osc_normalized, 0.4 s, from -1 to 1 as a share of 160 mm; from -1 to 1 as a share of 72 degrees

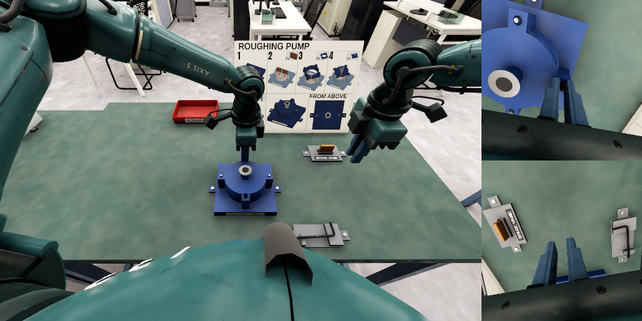R 465 -200 145, 0 0 -100, -99 -17 0, 14. L 480 65 78, -1 0 -100, 98 19 -1, 9. Base. Head 10 49. Camera 106 13 487, 65 11 -75, 17 -99 0

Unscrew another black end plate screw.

[0.000, 0.000, 0.000, 0.000, 0.000, 0.000, 0.74, 0.000, 0.000, 0.000, -0.003, -0.002, 0.001, 0.61, 0.000, 0.000, 0.000, 0.000, 0.000]
